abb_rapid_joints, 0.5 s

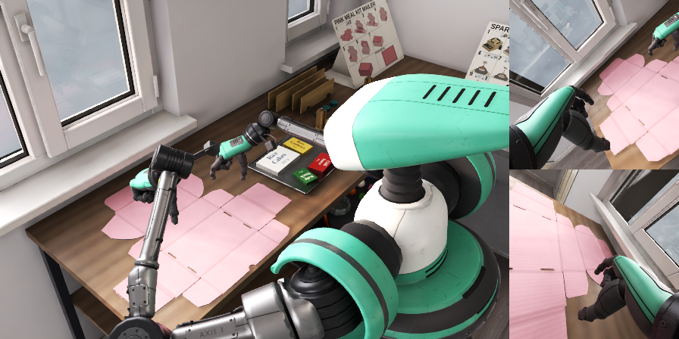R joints 59 29 -36 59 80 -62 -50, 666 -186 66, 10 15 -98, 58 80 18, 54, tips 15 -3 124, 15 89 123, 6 44 74, -10 40 66, -21 39 59. L joints 72 53 -45 119 59 -90 43, 516 170 269, 3 -1 -100, -99 17 -3, 54, tips 15 3 124, 15 -90 124, 6 -43 74, -10 -40 66, -21 -39 60. Torso joints 222. Base. Camera -190 661 998, 53 -60 -60, -75 -66 -1
T_ROB_R: MoveAbsJ [59.0,29.3,-35.7,59.4,79.8,-62.2,-50.4], vmax, fine, tool0;
T_ROB_R: g_MoveTo 54.0;
T_ROB_R: Set_thumb [15.3,-2.7,124.5];
T_ROB_R: Set_index [15.0,88.9,123.4];
T_ROB_R: Set_middle [5.9,43.8,74.1];
T_ROB_R: Set_ring [-9.8,40.1,66.3];
T_ROB_R: Set_little [-21.0,39.3,59.2];
T_ROB_L: MoveAbsJ [72.1,52.7,-45.0,119.1,58.6,-89.9,42.7], vmax, fine, tool0;
T_ROB_L: g_MoveTo 54.0;
T_ROB_L: Set_thumb [15.4,2.5,124.3];
T_ROB_L: Set_index [15.1,-89.6,124.0];
T_ROB_L: Set_middle [6.0,-43.3,74.4];
T_ROB_L: Set_ring [-10.2,-40.1,66.1];
T_ROB_L: Set_little [-21.2,-39.2,59.5];
Set_torso [221.6];
Set_base [0.0,0.0,0.0];

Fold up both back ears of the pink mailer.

T_ROB_R: MoveAbsJ [58.4,27.0,-35.7,54.7,80.0,-60.2,-54.5], vmax, fine, tool0;
T_ROB_R: g_MoveTo 30.7;
T_ROB_R: Set_thumb [15.7,15.6,110.3];
T_ROB_R: Set_index [15.6,79.0,109.5];
T_ROB_R: Set_middle [6.6,43.2,74.3];
T_ROB_R: Set_ring [-9.9,40.3,66.3];
T_ROB_R: Set_little [-20.8,39.3,59.2];
T_ROB_L: MoveAbsJ [62.3,49.5,-49.1,97.1,64.9,-59.5,6.0], vmax, fine, tool0;
T_ROB_L: g_MoveTo 30.7;
T_ROB_L: Set_thumb [14.7,-13.8,108.9];
T_ROB_L: Set_index [15.5,-77.4,107.2];
T_ROB_L: Set_middle [6.2,-43.2,74.2];
T_ROB_L: Set_ring [-10.2,-40.2,65.8];
T_ROB_L: Set_little [-20.9,-39.2,59.6];
Set_base [0.0,0.3,0.0];
